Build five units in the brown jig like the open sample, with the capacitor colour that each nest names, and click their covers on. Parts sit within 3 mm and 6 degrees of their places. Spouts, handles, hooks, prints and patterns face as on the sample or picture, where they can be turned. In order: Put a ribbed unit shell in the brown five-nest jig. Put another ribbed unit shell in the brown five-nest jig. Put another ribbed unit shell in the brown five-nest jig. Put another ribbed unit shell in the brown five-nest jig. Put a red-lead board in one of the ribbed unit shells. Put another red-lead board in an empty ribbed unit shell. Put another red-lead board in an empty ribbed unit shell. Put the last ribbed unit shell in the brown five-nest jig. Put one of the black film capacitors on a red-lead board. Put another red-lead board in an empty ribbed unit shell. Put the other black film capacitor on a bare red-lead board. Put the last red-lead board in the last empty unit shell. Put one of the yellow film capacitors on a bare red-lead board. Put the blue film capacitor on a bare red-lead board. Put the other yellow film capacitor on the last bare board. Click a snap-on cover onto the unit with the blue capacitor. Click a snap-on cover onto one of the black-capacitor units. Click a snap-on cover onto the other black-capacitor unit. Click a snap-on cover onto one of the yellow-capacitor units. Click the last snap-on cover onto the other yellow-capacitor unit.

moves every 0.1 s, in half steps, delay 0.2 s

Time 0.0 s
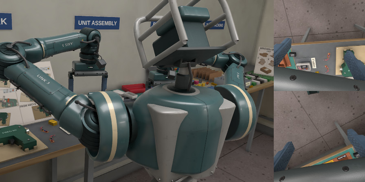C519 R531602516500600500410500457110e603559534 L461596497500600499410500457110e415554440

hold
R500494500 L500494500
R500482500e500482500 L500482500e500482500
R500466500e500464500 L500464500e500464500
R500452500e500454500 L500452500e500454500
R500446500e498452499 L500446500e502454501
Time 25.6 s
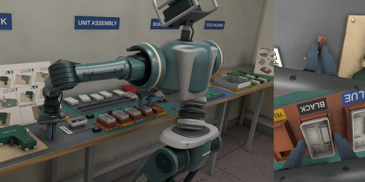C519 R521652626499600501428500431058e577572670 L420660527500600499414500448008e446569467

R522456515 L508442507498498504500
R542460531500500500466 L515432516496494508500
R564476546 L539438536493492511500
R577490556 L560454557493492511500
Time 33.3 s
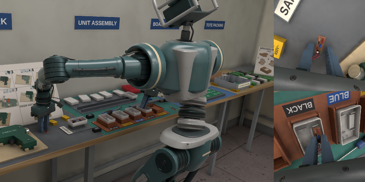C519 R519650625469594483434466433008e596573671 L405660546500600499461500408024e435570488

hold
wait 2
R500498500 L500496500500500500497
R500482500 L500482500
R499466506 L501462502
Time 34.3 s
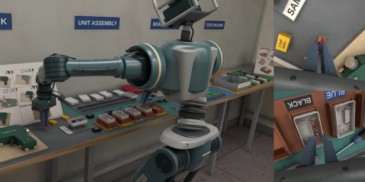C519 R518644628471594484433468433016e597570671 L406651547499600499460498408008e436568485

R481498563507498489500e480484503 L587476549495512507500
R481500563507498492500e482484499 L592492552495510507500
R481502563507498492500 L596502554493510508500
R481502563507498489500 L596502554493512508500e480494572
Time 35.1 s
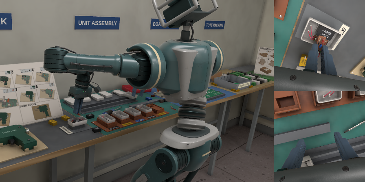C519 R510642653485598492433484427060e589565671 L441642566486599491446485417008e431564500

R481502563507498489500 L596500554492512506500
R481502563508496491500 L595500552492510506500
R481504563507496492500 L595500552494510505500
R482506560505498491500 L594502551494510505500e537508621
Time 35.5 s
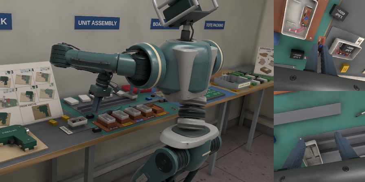C519 R506643668492600496434492425060e581565671 L463642579479597487440477424008e431565530

R484506554505498491500 L587506549492512506500e545506615
R488506543507498492500 L575508543492512506500
R494506525505498493500 L559510533492510506500
L541508523494510505500
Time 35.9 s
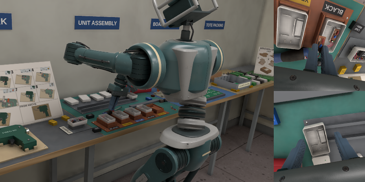C519 R503644679498600499435498424060e576566670 L480643588474595484436470429008e438566549

L523506513
L508502504498502501500
hold
hold
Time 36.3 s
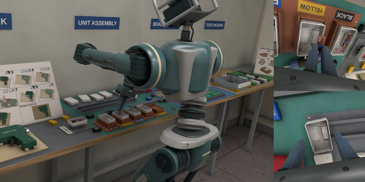C519 R502644681500600501435501424060e573566669 L487645592470594482433466434008e446569562

R494512505 L498508501
R490524510 L498514501
R492532509 L498518501
R495530504 L498520501
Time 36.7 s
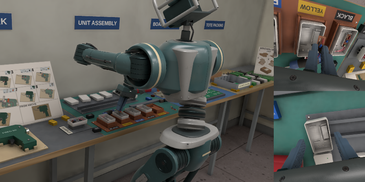C519 R501647681501600501435501424060e571568669 L487646592470594482433465434008e446569562

R497524500 L500518500
R498516501 L500516500
L500512500
L500508500
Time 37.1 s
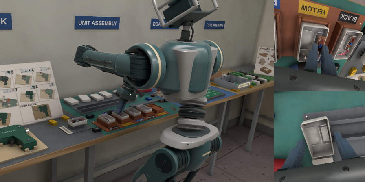C519 R501652682501600501435501424060e570571668 L487650593470594482433465434008e446572562

R500500500 L500504500
hold
hold
R500500500500500500486 L500502500500500500508
hold
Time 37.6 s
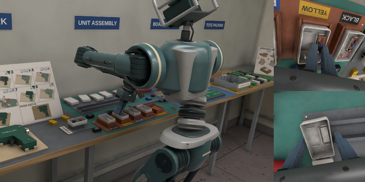C519 R501652682500600501435501424060e570571668 L487651592470594482433465434008e446572562

hold
L500500500
R500500500500500500494
hold
R500490500 L500490500
R500472500 L500472500
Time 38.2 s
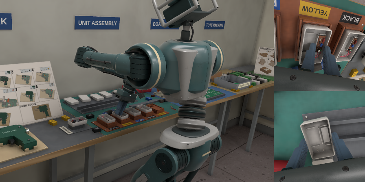C519 R501652682500600501435501424049e570571668 L487651593470594482433465434016e446572562

R508456491 L486462501503500498500
R523448477500504500500 L466464502507500492500
R541454455 L450474504507500487534
R560472434499504498500e566466509 L440484504509498485500
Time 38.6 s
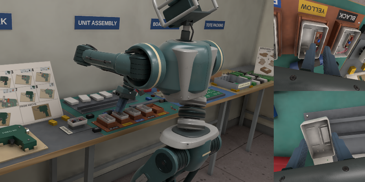C519 R502646681500600501435501424049e574566670 L485645593471594483433467434016e443568558

R575492421499504498500 L435494505507498487500
R578498415497506500500 L435498505507500487500
R579500412498506501500 L435502505509500485500
R579502412499506498500 L435506505510498487500
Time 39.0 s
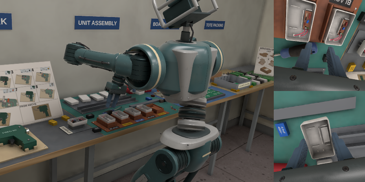C519 R515641667500600501433501426049e588562671 L472643594481597488430478431040e436567544

R572506420499504498500 L435512505509498488500
R565510431499504498500e539500497 L438516506507498487500
R554514442500504500500 L444522503509498485500
R539514456500506500500 L451524503510500487500
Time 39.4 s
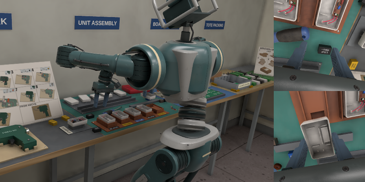C519 R530641650500600501430501429049e599562671 L459644595491599494429490430050e432568532

R525512473 L466520502507500489500
R511506489
hold
hold
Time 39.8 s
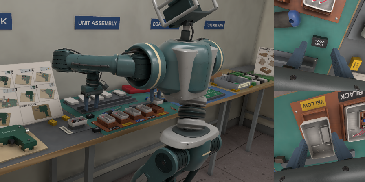C519 R538644642500600501428501431049e602563670 L450648595500600499430500429050e431571527

hold
R498508501 L500514500
R498518501 L500530500
R498524501 L500538500
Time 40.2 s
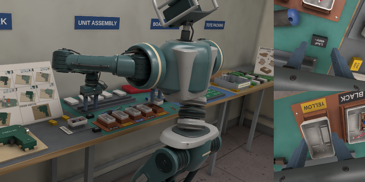C519 R538644642500600501428501431049e602563670 L450648595500600500430500429050e431571527

R498524501 L500534500
R500524500 L500526500
R500520500 L500520500
R500516500 L500510500
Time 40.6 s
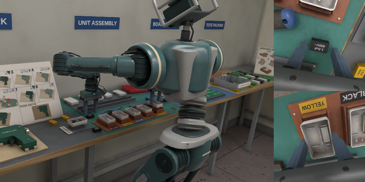C519 R538650642500600501428501431049e600566671 L450656595500600499430500429050e431575528

R500510500
R500506500
hold
hold
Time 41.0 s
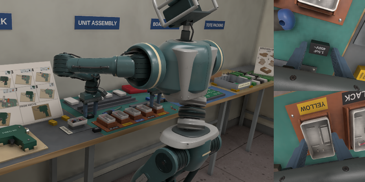C519 R538652642500600501428501431049e600567671 L450658595500600499430500429050e432575528

R500500500500500500510 L500500500500500500484
R500500500500500500509
hold
hold
R500496500 L500496500500500500494
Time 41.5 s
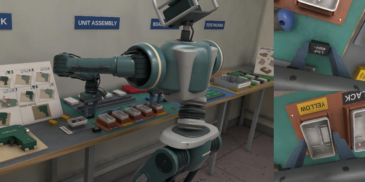C519 R538652642500600501428501431058e599567671 L450658595500600500430500429038e432575528

R500482500 L500482500
R504464502 L501462502500498500500
R522456515 L512444506500488500500
R545460528500500500466 L529434510500474500500
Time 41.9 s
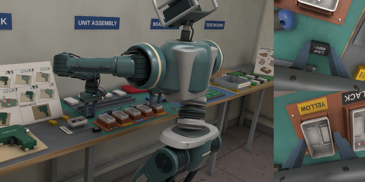C519 R538651642500600501428501431058e600566671 L450656595500600500430500429037e431575528

R559474540 L555446521500462500500e505472532
R566490542 L578466530500454500500
R569498545 L590486536499450498500
R570500544 L592496539499448498500
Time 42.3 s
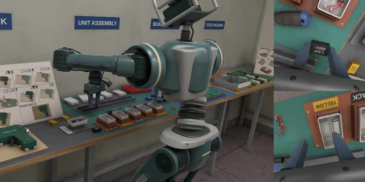C519 R545643647500600501428501431047e613563668 L456644598500600500442500418037e431569530

R570500544 L595500540500448500500
R569502545 L595500540500448500500
R569500545 L594500538502448499500
R569500545500502500500 L594502538502448499500
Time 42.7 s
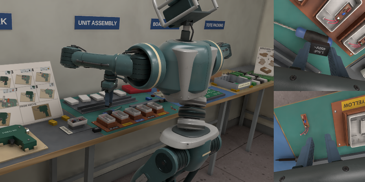C519 R562642657500600501428501431024e636567657 L478642607500600499480499402037e438570549

R569500545 L594500538502448499500
R569502545 L594500538500448500500
R570502547e540518451 L592500539500448500500
R569506545e532522457 L592502539500448500500
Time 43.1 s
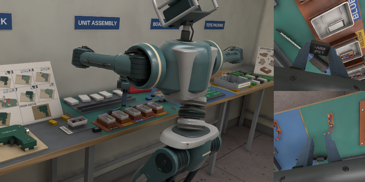C519 R575642666500600500427500431024e646569648 L495642614500600499513499401037e445573560

R566514545e527516463 L587502536502448499500
R563524542 L578504530502450499500
R553524535502500499500 L563504524502456499500
R539522523 L546504520500466500500
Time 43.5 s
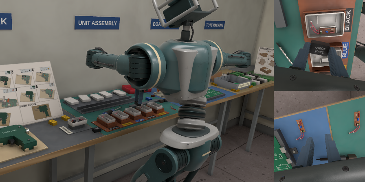C519 R591645676500600500427500431024e654573638 L516643623500600499553499415037e461576576

R520512512 L524502511500480500500
hold
hold
hold
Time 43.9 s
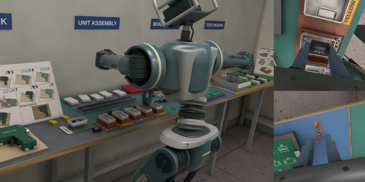C519 R598648680500600501427501431024e655573636 L525643626500600499569499427037e467577580

R499518498 L499508498
R500536497 L498516497
R502542499500502500500 L498522497
R500538500e488486520 L500524500
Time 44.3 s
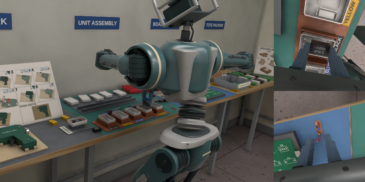C519 R598651680501600501427501431024e655572637 L524644626500600499569499428037e467578580

R500530500e488484520 L501522502
R500522500 L501518502
R500510500500500500500 L500514500
L500510500
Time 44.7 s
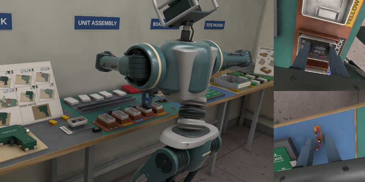C519 R598658680501600501427501432024e652570641 L524649626500600499569499428037e467581580

hold
R500500500
L500500500
hold
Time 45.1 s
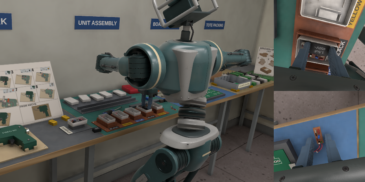C519 R598659680501600501427501432024e652570641 L524651626500600499569499428037e467581580

R500500500500500500484 L500500500500500500510
L500500500500500500503
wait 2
R500500500500500500497
hold
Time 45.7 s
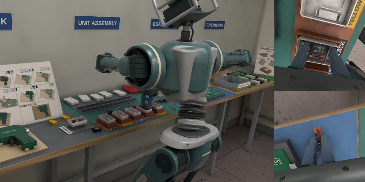C519 R598659680501600501427501432009e652570641 L524651626500600499569500428040e467581580

R500498500 L500498500
R500482500 L500482500
R499462498 L496464495500502500500
R491442495498500504500 L480460478500514500500
R480432488495500507500 L461466454500526500510
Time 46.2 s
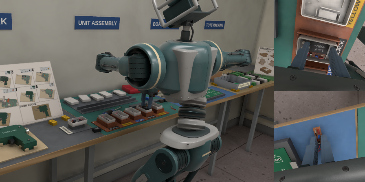C519 R598656680501600501427501432008e653570640 L524648626500600499569499428040e467581580

R459440474495500509500 L444480435500540500500
R438460460495498509500 L431492422498552501500
R426480451495498509500 L426500416498556501500e425478427
R422494450493500511500e478502530 L426500416500558500500e432476421
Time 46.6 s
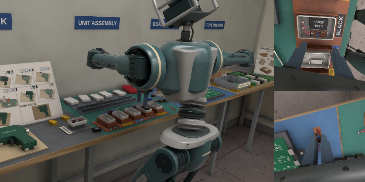C519 R590643675494600498427494432008e655569637 L513643613500600500547500412050e454575570

R421500448493500511500e473502534 L426502416500558500500
R418500448495500509500 L426500416498558501500
R419500446495500509500 L426500416498556501500
R422500447493500511500 L426500416498556501500
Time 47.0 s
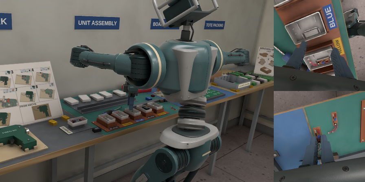C519 R576642666488599494428487432008e651569642 L500643597500600500512500401050e442571557

R422500450493500511500 L426502416497558500500
R422500450495498509500 L426502416498558501500
R421500448495498509500 L426502416498558501500
R422500450494500512500 L427506417498558501500
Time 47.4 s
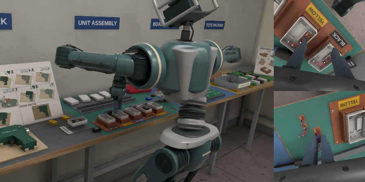C519 R557643654481598489430479432008e639568654 L482643577500600500466500406050e431567527

R426502451494500512500 L435514427500558500500
R431506455495500509500e436496538 L445520437500556500500
R443508463495500509500 L457522452498546501500
R457506475495500509500 L470522468498536501500
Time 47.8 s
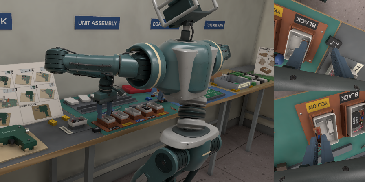C519 R541643643474595486432471433008e625568663 L469645562501600500431501428050e431566501

R479504486 L484514482498520501500
hold
hold
hold
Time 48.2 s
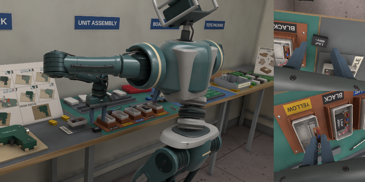C519 R535644640470594483433467434008e620568665 L465648557500600500420500440050e433567495

hold
R501506502 L500514500
R500514503 L500530500e496504511
R498520501500498500500 L500538500
R500520500 L498534501
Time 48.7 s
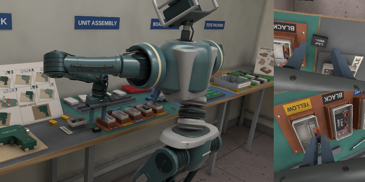C519 R535645640470594483433467434008e620568665 L465649557500600500420500440050e432567495

R500518500 L500526500
R500516500 L502518499
R500512500 L500510500
R500508500
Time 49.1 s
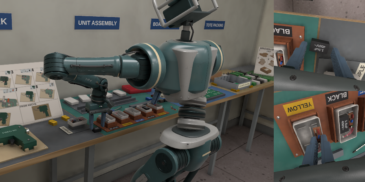C519 R535649640470594483433467433008e619570666 L465656557500600500420500440050e432569498

hold
hold
hold
R500500500500500500508 L500500500500500500483
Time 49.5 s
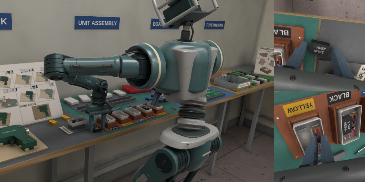C519 R535650640470594483433467433008e619570666 L465657557500600500420500440050e432570498

hold
hold
hold
hold
L500500500500500500494
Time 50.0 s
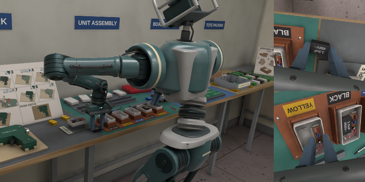C519 R535651640470594483433467433016e619570666 L465657557500600500420500440037e432570498

R500490500 L500490500
R501472502 L500472500
R512462506502500499500 L501454502500494500500
R532466515504502492500 L505444506500482500500
R547478524507502487508 L510446520500466500500
R554488529509500485500 L519456534500452500500
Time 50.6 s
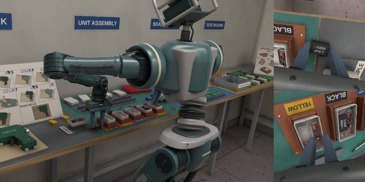C519 R536646640471594484433467433016e621569665 L465652557500600500421500439037e432568497

R555496531509500485500 L524472547499442498500e489488560
R558500531509500485500 L529488556499434498500e488496576
R558504531509500485500 L531498559500430500500e491502579
R558506531507500487500 L532504556503430500500e498510578
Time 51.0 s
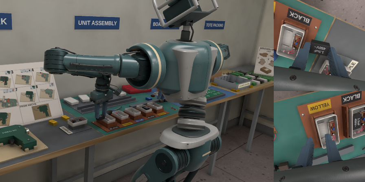C519 R548642647481598490430479432024e631568660 L469642565500600499449499414037e430565508

R556512529509502485500 L529504553502430499500e501510568
R555518528509502485500 L524504547502430499500e505512558
R551524526508500484500 L516504533500428500500e504512540
R541524523508500484500 L508502517500428500500e501506517
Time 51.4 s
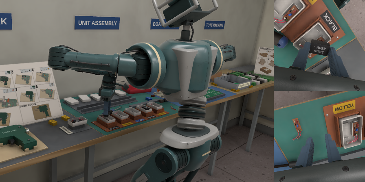C519 R559644652489599495428489431024e636567656 L474643576500600499491499400037e430566520

R528518516507502489500 L502500503502432499500
R512508506503500495500 L500500500502436499500
L499500498500446500500
R500500500500500500500 L499500498500458500500
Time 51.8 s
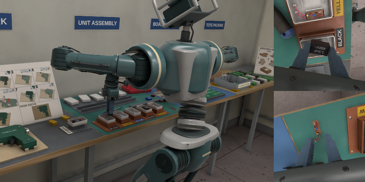C519 R568648657499600501427500432024e639569654 L477643580500600500541499409037e431568525

L500500500500474500500
L500500500500488500500
hold
L500500500
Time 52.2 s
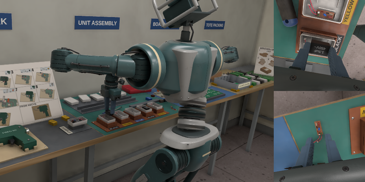C519 R568648657500600501427501432024e639569654 L477643580500600500568499427037e430570524

hold
R500510500 L500504500
R500526500 L498512497498500501500
R500538500 L498518497
R500540500e481498515 L499522498
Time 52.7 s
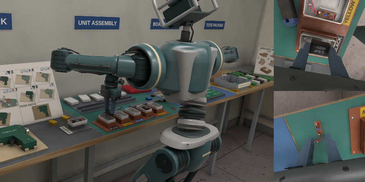C519 R568650657500600501427501432024e638569655 L476644580500600500568500427037e431570524

R500534500 L500522500
R500526500 L501522502
R500518500 L501518502
L501512502
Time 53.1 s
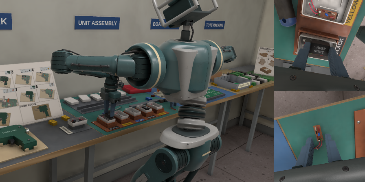C519 R568657657500600501427501432024e635569657 L476648580500600499569499427037e431572525

L500506500
hold
hold
R500500500500500500483 L500500500500500500510
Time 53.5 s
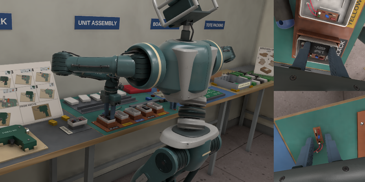C519 R568659657500600501427501432024e635569658 L477651580500600499569499427037e431573525

L500500500500500500503
hold
hold
hold
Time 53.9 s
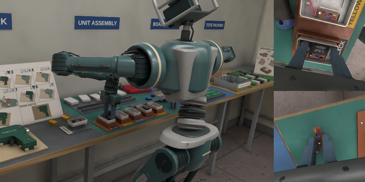C519 R568659657500600501427501432009e635569658 L477651580500600499569499427040e431573525

hold
R500490500500500500497 L500490500
R500472500 L499474498
R496454498 L488462497501492502500
R492444493498500504500 L464462493500480500500
R483442488497500505500 L444474488500466500510
